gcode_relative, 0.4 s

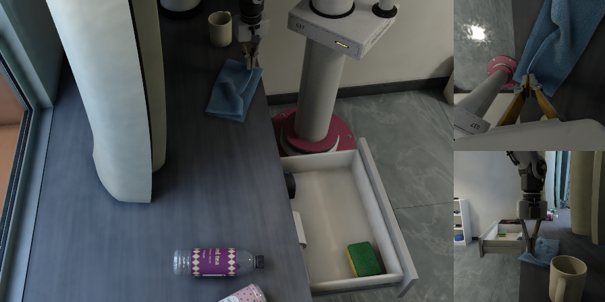R 467 -44 188, 0 0 -100, 84 -55 0, 2. Camera 1349 604 1179, -45 -39 -80, -62 78 -3

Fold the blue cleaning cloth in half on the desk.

G91 G1 X-7.9 Y-0.2 Z17.8 A-2.2 B-4.6 C2.1 S0.8
